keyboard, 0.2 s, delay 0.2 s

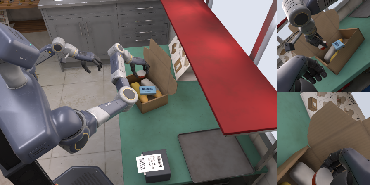R 0 850 990, 22 97 -15, 81 -10 57, 42, tips 15 18 124, 21 74 125, 3 76 126, -12 72 122, -27 72 109. L -275 812 980, 26 97 2, -96 26 -5, 47, tips 15 -16 125, 21 -78 125, 3 -77 125, -12 -78 122, -28 -80 109. Base. Camera 982, -1 72 70, 100 1 0

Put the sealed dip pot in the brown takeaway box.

R> d1 f28 w1 k1 j1 x15 index 0 1 0 middle 0 1 0 L> x1
